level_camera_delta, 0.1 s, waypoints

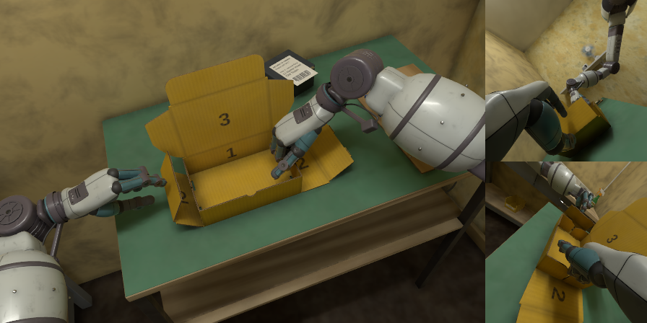R 57 677 565, -1 99 13, -99 1 -13, 0, tips 84 118 98, 32 62 90, 7 62 93. L -256 622 451, 70 60 40, -60 79 -14, 25, tips 21 -27 153, 22 -89 154, 9 -55 93. Base. Camera 710, -8 77 64, 99 10 0

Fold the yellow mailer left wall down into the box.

R503518500498500498500t500500500i501500501m500501505 L500506503500500500499t500500500i500500500m500500499 B501500500
